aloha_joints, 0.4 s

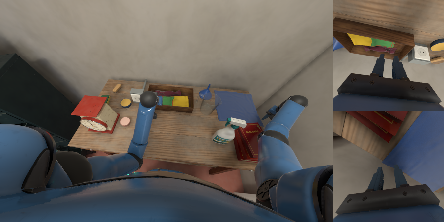R joints 42 49 48 0 -91 3, 558 -645 67, 8 -8 -99, 71 71 0, 32. L joints -16 11 129 -10 -103 11, 544 124 189, 61 0 -79, 0 100 0, 26. Torso joints 694. Base. Camera 101 8 747, 55 7 -83, 12 -99 0
[-0.272, 0.191, 2.243, -0.168, -1.789, 0.184, 0.27, 0.729, 0.858, 0.832, -0.007, -1.583, 0.056, 0.34, 0.694, 0.000, 0.000, 0.000]

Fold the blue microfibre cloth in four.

[-0.272, 0.192, 2.243, -0.168, -1.789, 0.184, 0.27, 0.725, 0.891, 0.656, -0.008, -1.440, 0.061, 0.34, 0.694, 0.000, 0.000, 0.000]
